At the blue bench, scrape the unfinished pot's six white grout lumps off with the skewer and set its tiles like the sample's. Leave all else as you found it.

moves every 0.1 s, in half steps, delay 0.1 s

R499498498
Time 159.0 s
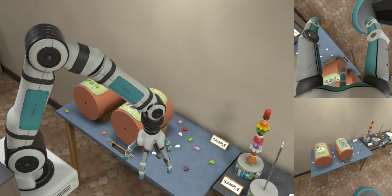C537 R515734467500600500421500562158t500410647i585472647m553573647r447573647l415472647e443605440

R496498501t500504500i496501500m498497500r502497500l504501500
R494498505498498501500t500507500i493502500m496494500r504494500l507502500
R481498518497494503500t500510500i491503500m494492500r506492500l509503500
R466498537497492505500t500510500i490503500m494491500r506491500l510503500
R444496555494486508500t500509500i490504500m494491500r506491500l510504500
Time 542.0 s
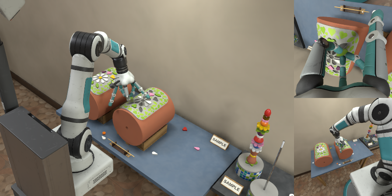C537 R490760591523595479496522597014t500485633i598468641m509512633r490512633l402468641e453647520

hold
hold
R501504494502502499500
R499510493503506497500
R501514492503506497500
R504516492502506499500
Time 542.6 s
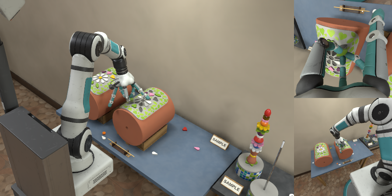C537 R490761590524595480499521598014t500485633i599468641m509512633r490512633l402468641e453647520

R505516493
R505516493
R503512495503500500500
R502506496
R499502496
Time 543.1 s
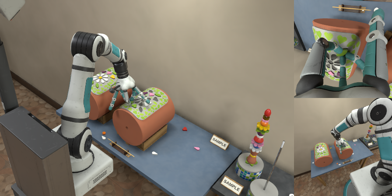C537 R491765589524595480501520598014t500485633i599468641m509512633r490512633l402468641e454648521

R497502497t500505496m498499499r502494496
R499502498t500506496r503494496
R500500500t500506495i501500499m498498498
R503500497
R505500496
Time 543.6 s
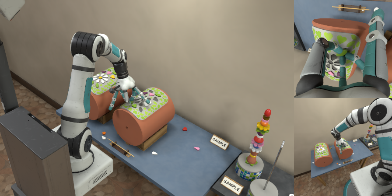C537 R491766590524595480501520598014t500485633i598468641m508512632r490512633l402468641e454648521

R502498493m499498499
R499498493
R499500496
hold
R499500498
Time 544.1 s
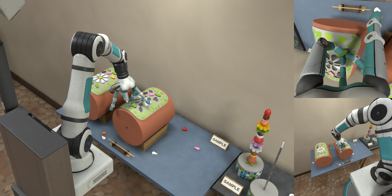C537 R491766589524595481501520598014t500485632i595469643m508512633r490513633l402468641e454648520

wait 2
R499498498t500503498i502499499m499499499r502496498l499500499
R499496498t500500501i501500500m500500499r500499500l499500500
R499492498t500499500m500501500r500501500
R497486500m501501500r499501500
Rt500498499m501502500
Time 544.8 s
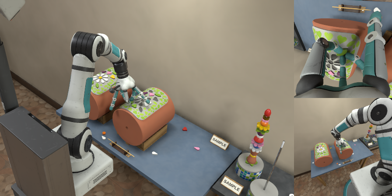C537 R491765590524595480501520598015t500485633i595469643m508512632r490513633l402468641e454648521

Rt500497500i507497495m503503500r498503500l494498496
Rt500497500i512496491l490497492
Ri511496492l491497493
Rt500502500i515495487m499498500r502498499l490497491
R502494496499500498500t500505500m497496500r503496499
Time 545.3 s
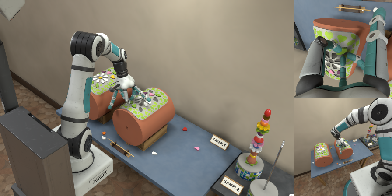C537 R491764590524595480501520598022t500481632i601467639m511515632r488515633l395466636e454647520

R503492495497500500500r503496500
Rt500505500m497496500r503496500
R502500496t500505500m497496500r503496500
R502506496t500505500m497496500r503496500
R503510495t500505500m497496500r503496500
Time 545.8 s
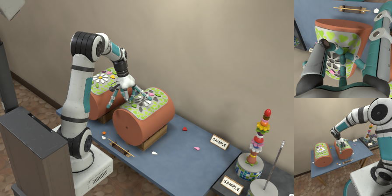C537 R491764589524595479501521598008t500489632i608465633m507510633r493510633l390465632e454648520

R503512495t500505500m497496500r503496500l497499497
R505512493t500505500m496496500r504496500
Rm495495502r505496502
Rt500503497i504499496m496497497r504498497
Rt500512489i502500498m491491490r509491490l500499500
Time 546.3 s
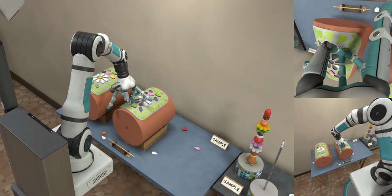C537 R492765590524595480501520598000t500494634i608465633m506505634r494505634l390465632e454648521

Rt500519481i499501501m487486482r513486482l503501502
Rt500520481m486485482r514485482l503501503
R501502492t500511488i502499498m491491489r509492489l502501501
R501496494t500494498i506498494m500504497r500504497l497499497
R506478492502502499500t500483502i507497494m507513501r493513501l494498495
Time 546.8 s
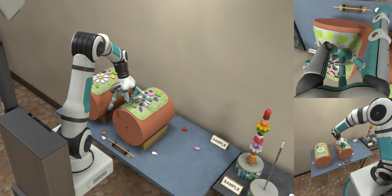C537 R492765589524595479501521598000t500496631i605466636m506505632r494504632l393465635e454648521

R517458489503504497500t500483503m507514502r493514502
R543452467505504493500t500486503i506498495
R572462445505504491500m503505501
R587482430504504489500
R592502423498504488500
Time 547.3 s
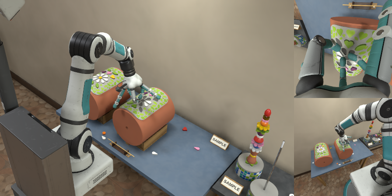C537 R504757581528594482505517598029t500477633i612464630m513518633r487518633l387463629e455644513

R591518421494502487500i501500499
R588530421494500487500
R586544425495500488500
R583556431498502488500
R576574441501506489500
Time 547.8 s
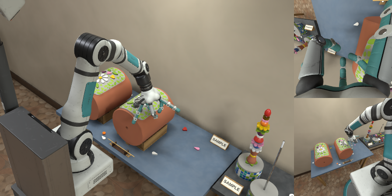C537 R528764561537590478509520598030t500477633i613463629m513518633r487518633l387463629e461643508

R567590452506508492500
R554602465513514494500
R543608474522522495500
R531608484527530498500
R524604491531534503500
